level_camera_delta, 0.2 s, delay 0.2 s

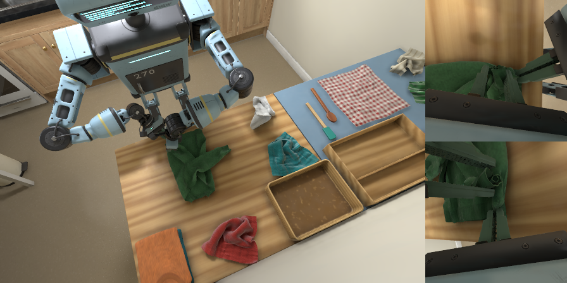R -270 880 496, 55 80 -23, -82 47 -32, 4. L -257 859 438, -36 93 1, -10 -5 99, 28. Base. Camera 1704, -4 88 47, 100 5 0

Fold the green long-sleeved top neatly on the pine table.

R500500500500500500502 L526477499501484493502 B500500500
